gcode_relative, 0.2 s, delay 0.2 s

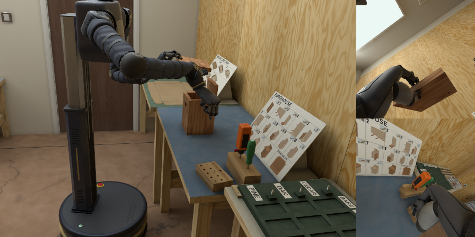R 571 -276 213, 2 2 -100, 86 -51 1, 0, tips 21 44 80, 18 46 124, 6 43 75, -10 40 66, -22 38 59. L 411 30 385, 99 13 -3, -3 -1 -100, 12, tips 15 -33 124, 24 -60 126, 6 -61 125, -11 -42 56, -22 -42 51. Base. Camera 468 -1525 723, -3 92 -39, 100 5 6

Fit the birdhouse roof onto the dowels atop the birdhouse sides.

T2 G91 G1 X8.8 Y-0.9 Z-42.1 A0.1 B-1.9 C1.3 S0.2
